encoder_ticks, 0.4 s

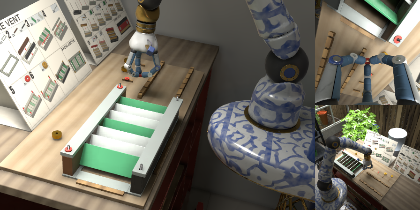R joints -10 27 -27 110 24 49 -31, 483 -64 94, 1 10 -99, 100 0 1, 12, tips 0 -14 133, 12 7 133, -12 7 132. Torso joints 536. Camera 147 1092 707, 19 -84 -51, -96 -28 9
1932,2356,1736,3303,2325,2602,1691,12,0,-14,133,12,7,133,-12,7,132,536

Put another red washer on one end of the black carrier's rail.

1880,2138,1736,3520,2292,2597,1738,0,0,-10,130,7,4,129,-7,4,129,536
